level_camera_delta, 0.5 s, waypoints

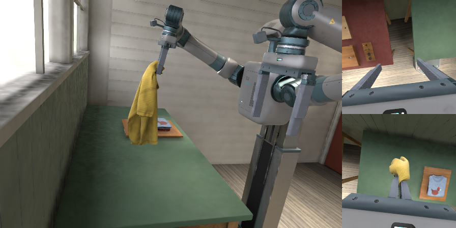R -45 122 1113, -17 98 -4, -27 -1 96, 5. L 281 150 577, 0 100 0, -28 0 96, 128. Base. Camera 590, 3 28 96, 99 -12 0

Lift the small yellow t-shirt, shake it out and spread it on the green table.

R501500500500500501495 L501500500500500500500 B500500500
